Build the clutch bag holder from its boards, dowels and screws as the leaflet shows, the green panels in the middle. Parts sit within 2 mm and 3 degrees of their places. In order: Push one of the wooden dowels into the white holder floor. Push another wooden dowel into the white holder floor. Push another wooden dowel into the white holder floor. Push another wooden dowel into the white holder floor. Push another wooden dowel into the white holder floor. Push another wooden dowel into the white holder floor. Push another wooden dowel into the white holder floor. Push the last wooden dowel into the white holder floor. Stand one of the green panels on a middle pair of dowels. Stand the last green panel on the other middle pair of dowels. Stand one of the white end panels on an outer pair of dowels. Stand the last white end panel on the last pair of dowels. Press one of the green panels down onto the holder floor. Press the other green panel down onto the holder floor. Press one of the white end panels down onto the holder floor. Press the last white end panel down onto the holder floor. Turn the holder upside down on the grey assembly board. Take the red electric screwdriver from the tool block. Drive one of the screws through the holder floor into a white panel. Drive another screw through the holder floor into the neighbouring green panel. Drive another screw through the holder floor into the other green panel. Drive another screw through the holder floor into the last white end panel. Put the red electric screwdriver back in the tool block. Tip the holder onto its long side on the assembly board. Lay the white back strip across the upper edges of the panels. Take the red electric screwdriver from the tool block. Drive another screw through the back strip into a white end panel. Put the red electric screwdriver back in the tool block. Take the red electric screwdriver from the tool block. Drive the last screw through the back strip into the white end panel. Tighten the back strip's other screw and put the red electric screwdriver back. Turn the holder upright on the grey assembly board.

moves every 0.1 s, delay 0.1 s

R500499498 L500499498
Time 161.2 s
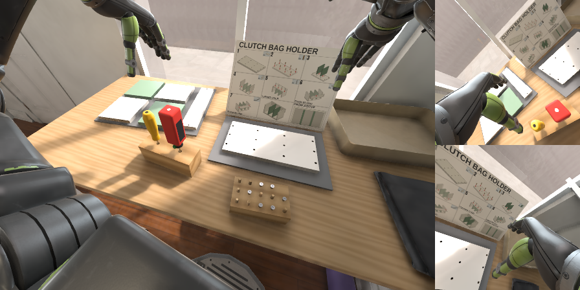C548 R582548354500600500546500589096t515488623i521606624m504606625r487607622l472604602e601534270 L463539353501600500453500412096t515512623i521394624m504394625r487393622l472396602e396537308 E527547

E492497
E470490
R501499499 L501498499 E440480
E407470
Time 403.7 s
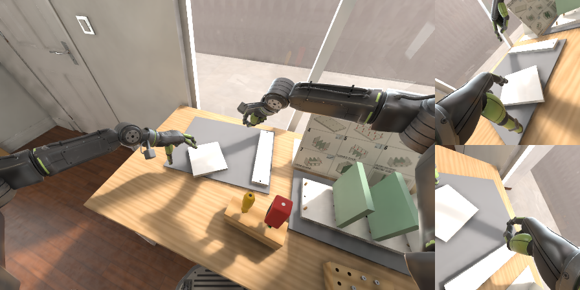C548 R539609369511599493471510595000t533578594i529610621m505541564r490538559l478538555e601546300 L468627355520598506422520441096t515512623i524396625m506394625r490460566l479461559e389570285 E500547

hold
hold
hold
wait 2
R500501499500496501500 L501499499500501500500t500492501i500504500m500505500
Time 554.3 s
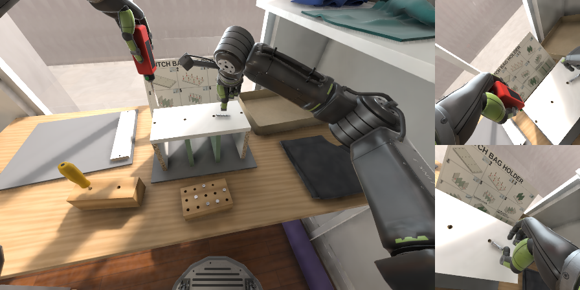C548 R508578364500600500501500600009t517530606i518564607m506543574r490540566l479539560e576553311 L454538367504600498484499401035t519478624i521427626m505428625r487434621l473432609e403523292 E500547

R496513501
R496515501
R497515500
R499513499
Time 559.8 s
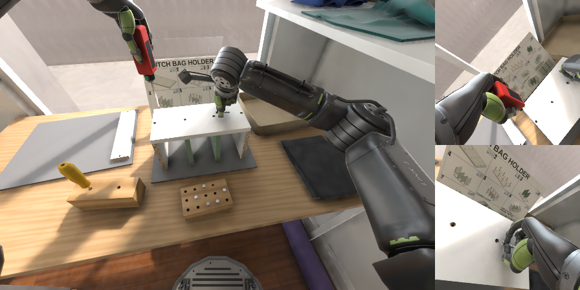C548 R506585365500600500501500600000t517536606i522551608m507545563r490542556l478542551e575556312 L454538367504600498484499401035t519478624i521427626m503428625r488434622l473432609e403523292 E500547

R501488498
R501487498
R501488499
hold
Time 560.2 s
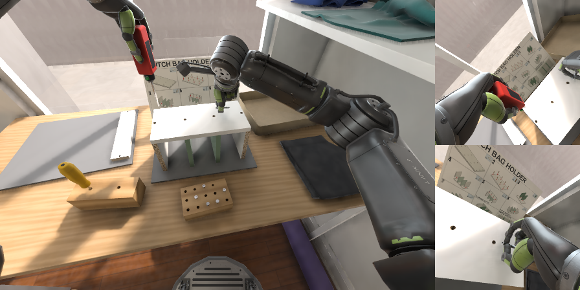C548 R506580365500600500501500600000t517536606i522551608m507545563r490542556l478542551e575554312 L454538367504600498484499401035t519478624i521427626m503428625r488434622l473432609e403523292 E500547

R501497499
hold
hold
R504498499500502506500t502505498i499493495m500501499r500501500l500500499 L504498499
R507498500499503513500 L507498499
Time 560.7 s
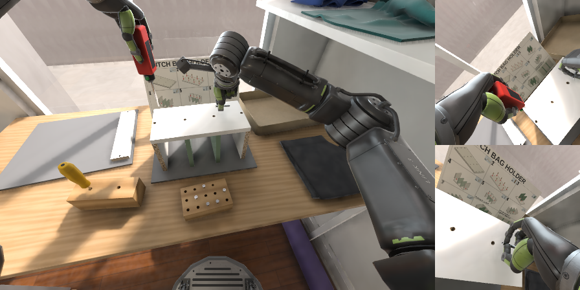C548 R506579365497600500502500600000t518536606i523551608m507545563r490542556l478542551e576554312 L454538367504600498484499401035t519478624i521427626m503428625r488434622l473432609e403523292 E500547

R511499501498504520500 L514497501
R514498502498505525500 L520497502
R517498502498505526500e533524486 L524498502
R517498502497505527500e531525484 L525498502t499467488m501511496r500504499
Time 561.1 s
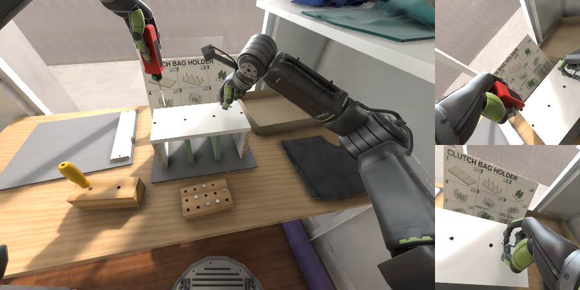C548 R510578366463593498508505600000t518536606i524550607m507546563r490543556l478542551e588563307 L462538368504600498484499401035t519478624i521427626m503428625r488434622l473432609e408522295 E500547

R516498502497505527500e529526482 L526498503501500500500
R516499503498505527500 L527498503
R516499503498506527500 L526498503
R516500503498506527500 L526498503
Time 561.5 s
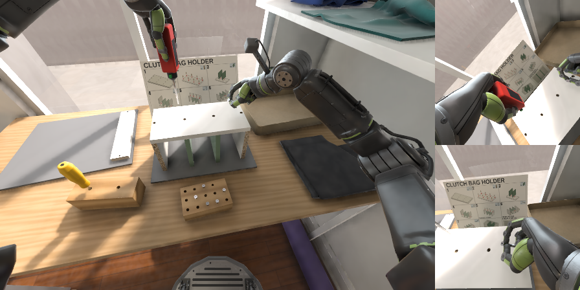C548 R515577368429570500513513598000t518536606i524550607m507546563r490543556l478542551e599575298 L473538370504600499484499401035t519478624i521427626m504428625r487434622l473432609e415520299 E500547

R515500502498505527500 L525498503
R514500502497505526500 L524498502
R513500501497505526500 L522498502501500500500e518495505
R510501501498505525500 L519498501e516495504
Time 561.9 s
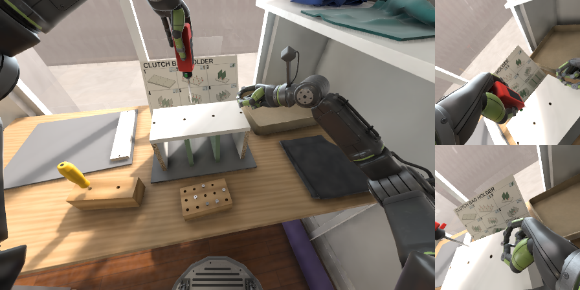C548 R520576369409541503513521597000t518536606i524550607m507546563r490543556l478542551e604584291 L482538371503600499484499401035t519478624i521427626m504428625r487434622l473432609e422519301 E500547

R507501500499505520500 L512498500e512498503
R503500499499503514500 L506498500e507500502
R500499499499501507500
L499498499
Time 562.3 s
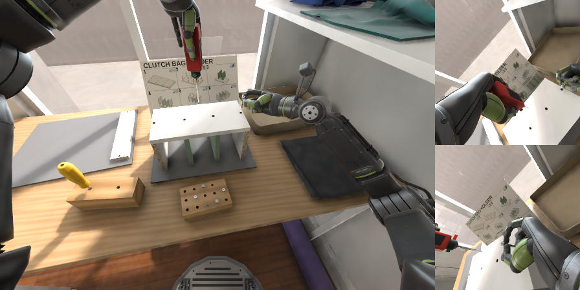C548 R523576370402515508512527595000t518536606i524550607m507546563r490543556l478542551e606593283 L487538372503600499484500401035t519478624i521427626m504428625r487434622l473432609e427518303 E500547

hold
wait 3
R498499498 L498498498
R497499498
hold
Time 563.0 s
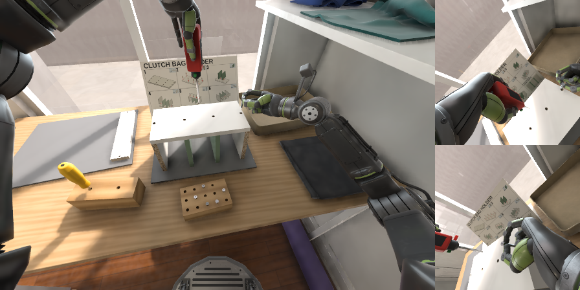C548 R523576370402516508512527595000t518536606i524550607m507546563r490543556l478542551e606593283 L487538372503600499484500401035t519478624i521427626m504428625r487434622l473432609e426518303 E500547

hold
hold
R500499499497500499500
R500500499493500498500
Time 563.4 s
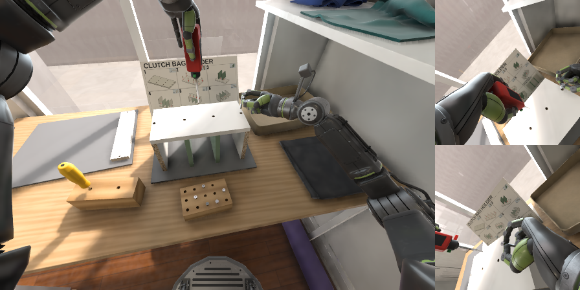C548 R522577370402516507512529595000t518536606i524550607m507546563r490543556l478542551e606593284 L487538372503600499484500401035t519478624i521427626m504428625r487434622l473432609e426519303 E500547

R500501499491500498500
R500503499492500498500
R500503499496500498500
R500504499
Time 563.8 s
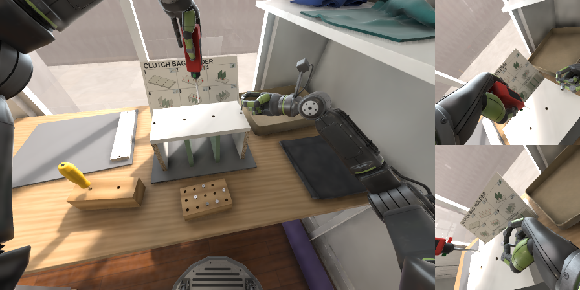C548 R522578370402520506513538591000t518536606i524550607m507546563r490543556l478542551e606591285 L487538372503600499484500401035t519478624i521427626m504428625r487434622l473432609e426519303 E500547

hold
R499500499
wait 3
R500500499 Lt501467488r501503499
R500502499
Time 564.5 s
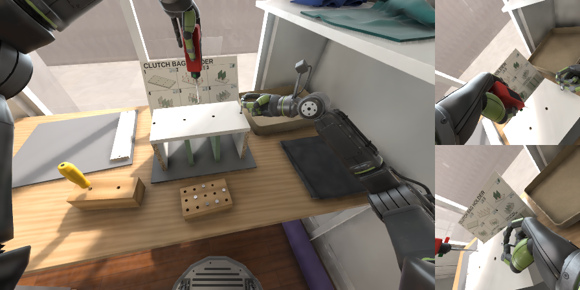C548 R522579370402520506513538591000t518536606i524550607m507546563r490543556l478542551e606591285 L487538372503600499484500401035t519478624i521427626m504428625r487434622l473432609e426519303 E500547

R499503499
R499503498
R499503498
R500502499
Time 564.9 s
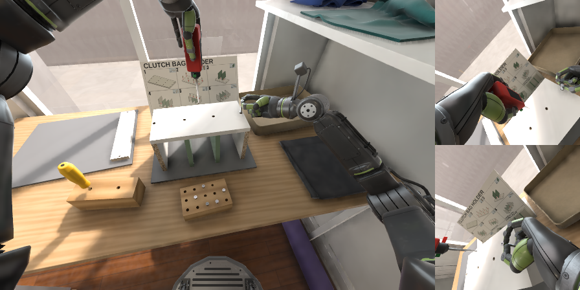C548 R522581370402520506513539591000t518536606i524550607m507546563r490543556l478542551e606592285 L487538372503600499484500401035t519478624i521427626m504428625r487434622l473432609e426519303 E500547

R500502499
R499503499
R499503499
R499503499
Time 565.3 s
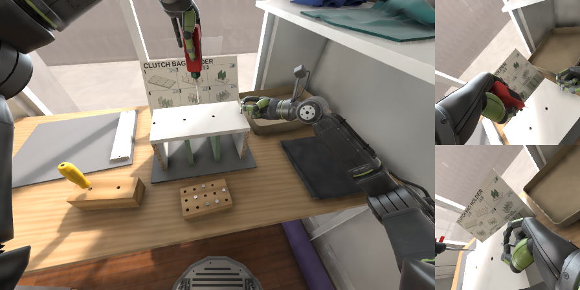C548 R522583370402520506513538591000t518536606i524550607m507546563r490543556l478542551e605593284 L487538372503600499484500401035t519478624i521427626m504428625r487434622l473432609e426519303 E500547

hold
hold
hold
R500499498
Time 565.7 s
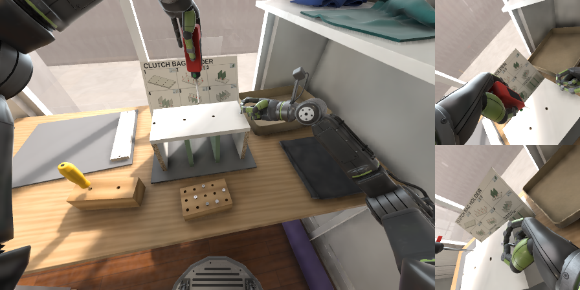C548 R522583370402520506513538591000t518536606i524550607m507546563r490543556l478542551e605593284 L487538372503600499484500401035t519478624i521427626m504428625r487434622l473432609e426519303 E500547

R500500498
R499501499
R499502499
hold
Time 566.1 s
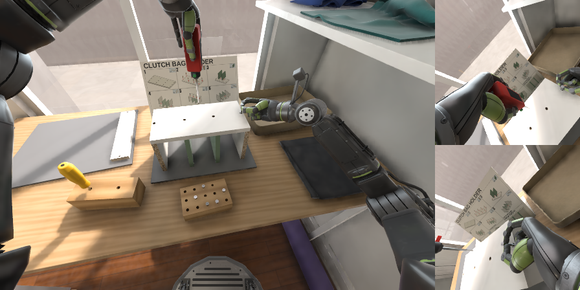C548 R523584370402520506513538591000t518536606i524550607m507546563r490543556l478542551e605593284 L487538372503600499484500401035t519478624i521427626m504428625r487434622l473432609e426519303 E500547

hold
hold
Rt501503499i497497498
Rt500499500i499500500
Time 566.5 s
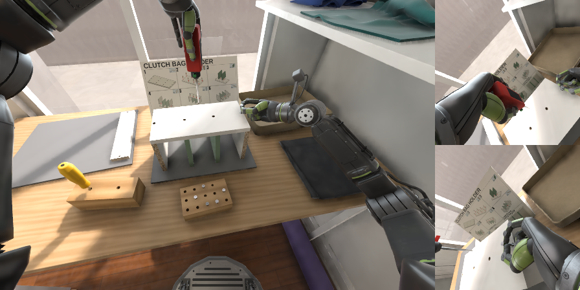C548 R522585370402520506513538591000t518536606i524550607m507546563r490543556l478542551e605593284 L487538372503600499484500401035t519478624i521427626m504428625r487434622l473432609e426519303 E500547

Rt500498500i501502500
Rt501495501i503503499
Rt500490500i504513500m500499503r500499502l500499501
Rt499490500i499515500m500498507r500500504l501497503
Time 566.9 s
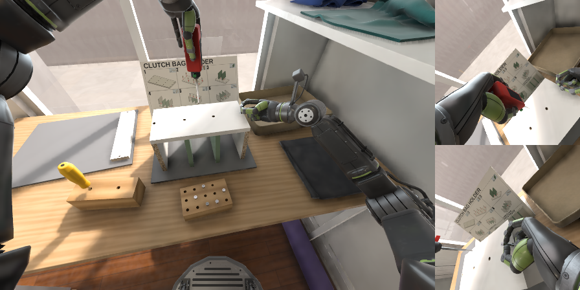C548 R522585370402520506513538591000t518534606i524553608m507546563r490543556l478542551e605593284 L487538372503600499484500401035t519478624i521427626m504428625r487434622l473432609e426519303 E500547

Rt500496500i495511501m500498507r500499504l501499504
Ri493505500m500499507r500497504l501498504
Rt500501500i494501500m500500505r500498504l501499505
Ri497500500r500498503
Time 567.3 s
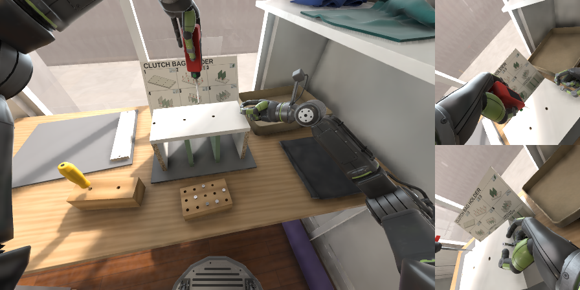C548 R523585370402520506513538591014t517526607i521567608m507543571r490541561l478540555e605593284 L487538372503600499484500401035t519478624i521427626m504428625r487434622l473432609e426519303 E500547

Ri498500500r500500502l500501503
Rr500500502l500500501
Rl500500501
R504499498r500500502
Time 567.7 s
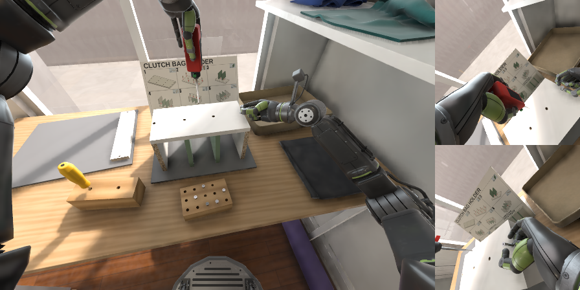C548 R523585370402520506513538591014t517526606i517567608m507543574r490540565l479539559e605593284 L487538372503600499484500401035t519478624i521427626m504428625r487434622l473432609e426519303 E500547

R511499498
R517498498
R519497498
R519496498
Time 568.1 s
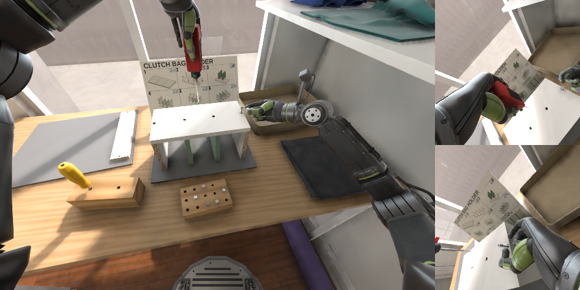C548 R528584370402520506513538591014t517526606i517568608m507543574r490540566l479539559e608593282 L487538372503600499484500401035t519478624i521427626m504428625r487434622l473432609e426519303 E500547

R518494497
R513494498
R506496499500500500500m500500501
hold
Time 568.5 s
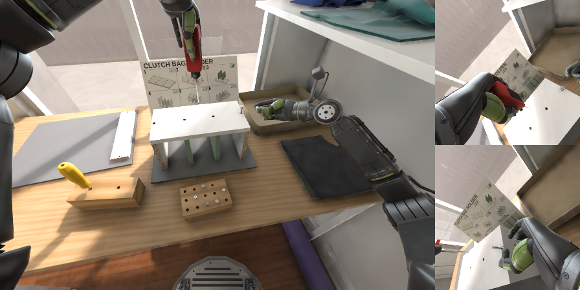C548 R535583369402520506513538591014t517526606i517568608m507543574r490540566l479539559e611591279 L487538372503600499484500401035t519478624i521427626m504428625r487434622l473432609e426519303 E500547

L498498499
hold
Rt504502501i500503502m500500501
Rt525514503i499517509m499499515r500500506l500500501 Lt501467488r501504498
Rt543533496i500544508m497529545r498507531l500499513
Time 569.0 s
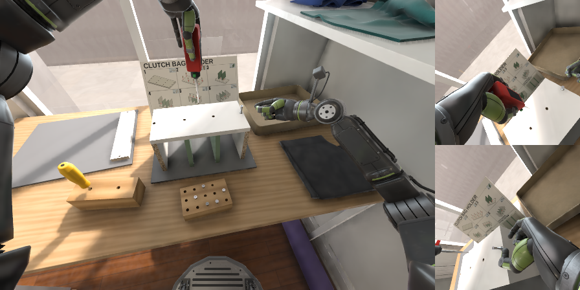C548 R535583369402520506513539591013t526530609i517574612m506542579r490539568l479539560e611591279 L487538372503600499484500401035t519478624i521427626m504428625r488434621l473432609e426519303 E500547

Rt543549482i506562492m497582543r494547552l493522540
Rt521556469i508553480m499601511r488595529l481565536
Rt495548469i509528482m501573484r494588501l479577512
R499498498t487528482i505510491m501529483r500555478l488555488
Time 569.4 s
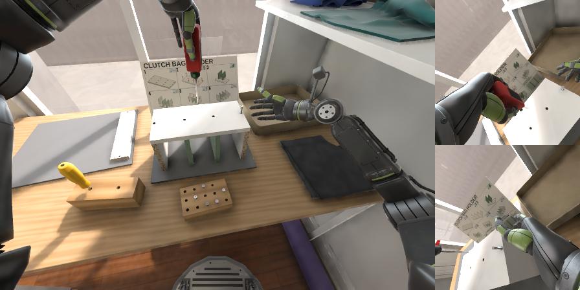C548 R535583369402520506513539591036t570585586i523638603m504634618r480611619l466582605e611591279 L487538372503600499484500401035t520478624i521427626m504428625r488435621l473432609e426519303 E500547

Ri503503496m500510491r503518486l497523484
Rt494502500i501502498m500506493r502507492l501509492
R500499496501499500500l501505495 L500492496
R501498491504497501500r500502498 L502481492501501500500
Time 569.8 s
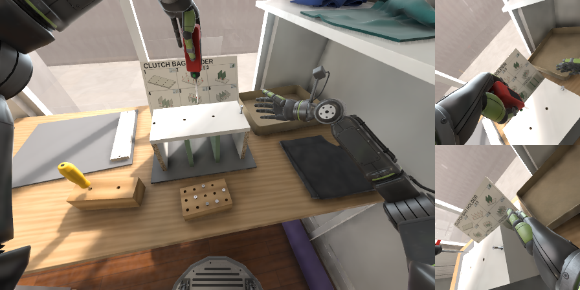C548 R535583369402520505513538592029t555604574i527644596m504652602r483644598l460622586e612591278 L487537372503600499484500401035t520478624i521427626m504428625r488435621l473432609e427518302 E500547

R503497479508492499500 L508472484502502500500
R506497462513488496500e517500477 L515468475502503500500
R507497452517485494500 L520471471502503500500
R506497450519483491500 L523477473502502500500
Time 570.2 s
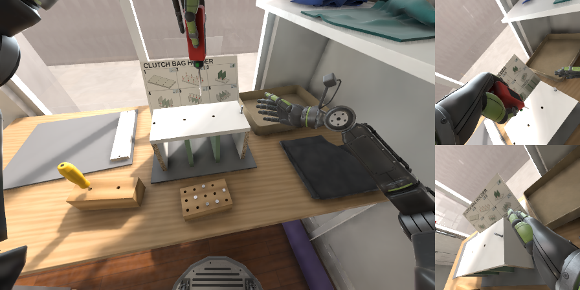C548 R537582357403523496502524597030t555604574i527644597m504653602r483645597l460623585e616592272 L492527365503600502481502402035t520478624i521427626m504428625r488435621l473432609e428514300 E500547

R504498455519481489500 L524485480501502500500
R501498463519481488500 L522491487500502500500e516491498
R499499471520481487500 L521495492e516493498
R497499477520482486500 L520498496500501500500e517497500
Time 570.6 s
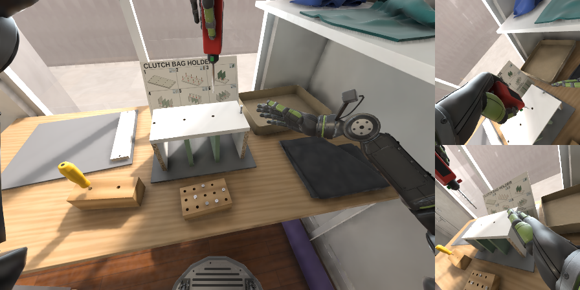C548 R539582339412543481477497597030t555604574i527644597m504653602r483645597l460623585e622591263 L502522357503600503478504403035t520478624i521427626m504428625r488435621l473432609e433509299 E500547

R495499483520482486500 L519500499500502500500e518500502
R493499489520482486500 L519502502e518501503
R492500495519483485500 L518505506e519503504
R491500500519483485500 L516506509e520504504
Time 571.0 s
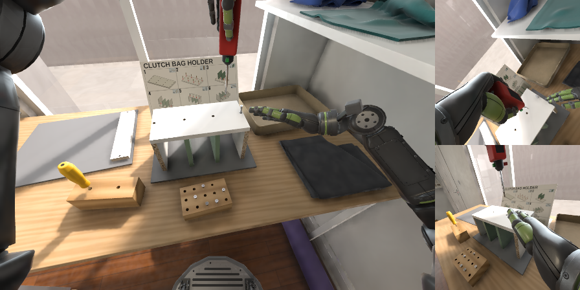C548 R537584333433570476446476581030t555604574i527644597m504653602r483645597l460623585e620590268 L512523358503600503476503403035t520478624i521427626m504428625r488435621l473432609e443509300 E500547

R490500504518483485500 L515507511500501500500e520506504
R489500507518483485500 L514508512e521507504
R488502510518483484500 L513510512499500499500e521507504
R488503513518483484500 L513511513
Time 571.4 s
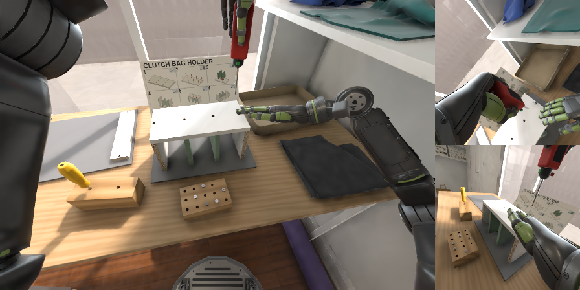C548 R534585336457589484422473556030t555604574i527644597m504653602r483645597l460623585e613587280 L519528364503600501475502403035t520478624i521427626m504428625r488435621l473432609e452511302 E500547

R488503515518483484500 L511511513499500500500
R488505514516484483500 L508512512
R491505511513486485500 L505511509499500500500
R494504506510490489500 L502507504
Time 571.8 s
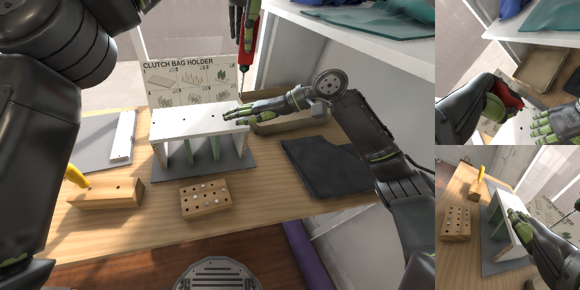C548 R530588343483598498406484529030t555604574i527644597m504653602r483645597l460623585e605583291 L524534370503600499475500403035t520478624i521427626m504428625r488435621l473432609e459515303 E500547

R497502501506494494500 L500503500
hold
L499498499
L499498499
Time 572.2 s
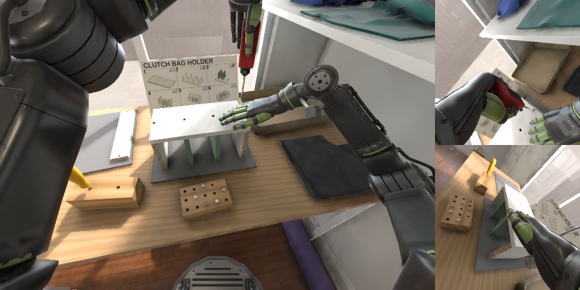C548 R530589344488599503403488523030t555604574i527644597m504653602r483645597l460623585e604582292 L524535370503600499475500403035t520478624i521427626m504428625r488435621l473432609e460516303 E500547

hold
hold
Lt499467488m500510497r500503499
L498497498
hold
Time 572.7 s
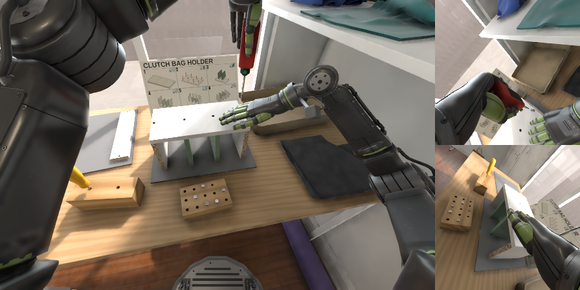C548 R530589344488599503404487523030t555604574i527644597m504653602r483645597l460623585e604582292 L524535370503600499475500403035t520478624i521427626m504428625r488435621l473432609e460516303 E500547

L498498498
hold
L498498499
R498500499
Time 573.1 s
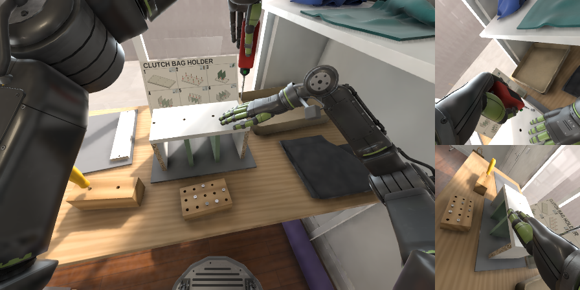C548 R530589344488599503404487523030t555604574i527644597m504653602r483645597l460623585e604582292 L524535370503600499475500403035t519478624i521427626m504428625r487434621l473432609e460516303 E500547

R497506499
R496513499
R497518499
R498519498
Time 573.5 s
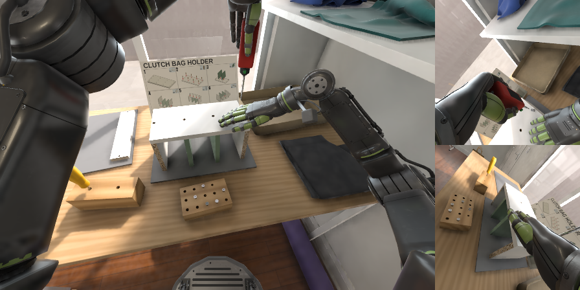C548 R530592344488599503404487523030t555604574i527644597m504653602r483645597l460623585e604583291 L524535371503600499475500403035t519478624i521427626m504428625r487434621l473432609e460516303 E500547

R500519499m500500501
R499521499499499498500i500499501m500499502
R498518499
hold
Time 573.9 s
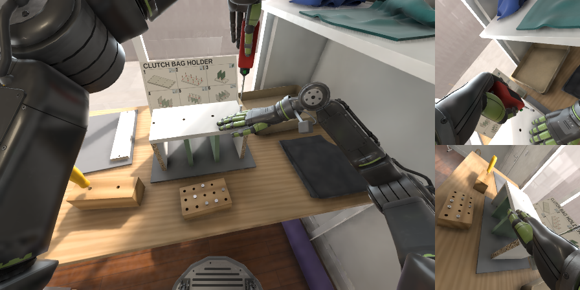C548 R529598345482598505404482523035t555604574i527648591m504660593r482649592l460623585e604588289 L524535371503600499475500403035t519478624i521427626m504428625r487434621l473432609e459516304 E500547

R498512498m500494508
Ri500493508m500493509r499495507
Ri500492509m500492510r499494507 L498499499
R499513498i500492510m500491511r499493508 L499502497
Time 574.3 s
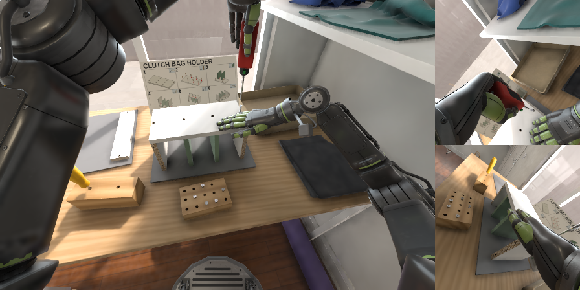C548 R529598345481598506405480522035t555604574i527647591m504659594r483649592l460623585e605589288 L523535371503600499475500403035t519478624i521427626m504428625r487434621l473432609e459516304 E500547

R499516498i500492510m500490512r499493508 L500506495
R499518498i500491511m500490513r499492509 L500507496
R499519498i500492510m500489514 L500507498
R499519498i500491511m500488514r499491510 L499506500
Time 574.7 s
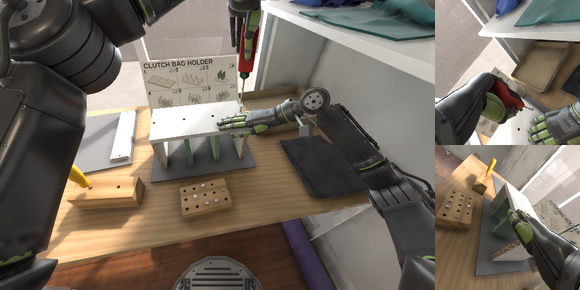C548 R529599345479598507405478522035t555604574i527647592m504659595r482648593l460623585e605589288 L524538370503600499475500403035t519478624i521427626m504428625r487434621l473432609e457517305 E500547

R499518498495500489500i500489512m500486516 L498505501
Ri500488513m500485517r499490511 L497504502
Ri500488513 L497505501
Ri500488513m501484517r499490511
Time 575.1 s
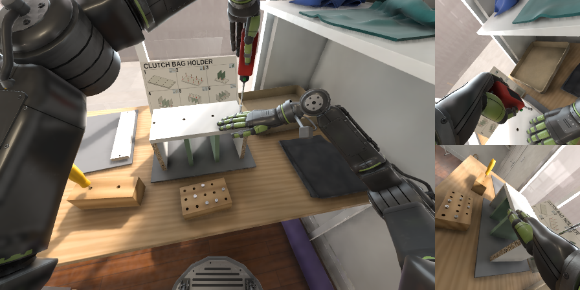C548 R528599346478597508405477522034t555604574i527646593m504658596r482647594l460623585e605590288 L524540370503600500475501403035t519478624i521427626m504428625r487434621l473432609e456518306 E500547

Ri500487513m501483518r500489511
Ri500487513m501482518r500489511 L500504502
Ri500487513m501482518r500489512
Ri500487513m501481518r500489511
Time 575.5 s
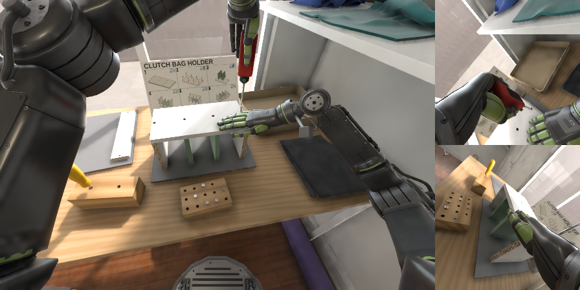C548 R528598346477597508405476522032t555604574i527645595m504656599r482646596l460623585e605590288 L524540370504600500475501403035t520478624i520426626m503428625r487435621l473432609e456518307 E500547

Rm501480519r500489511
Ri500487513m501480519
Rm501479519
Lt496467488m501510497r501502500
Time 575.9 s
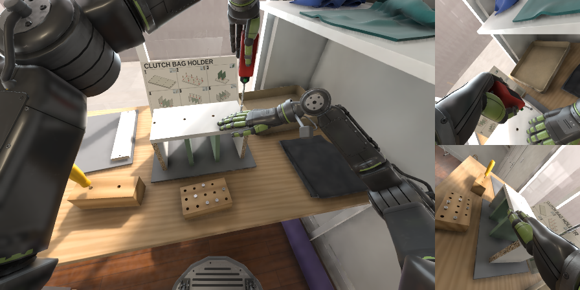C548 R528598346477597508406476522031t555604574i527644596m504655600r482645597l460623585e605590288 L524541370504600500476501403035t521477624i520426626m503428625r487435621l473432609e456518307 E500547

Rm501479519
Ri500487512m501478519
hold
Rm501478520
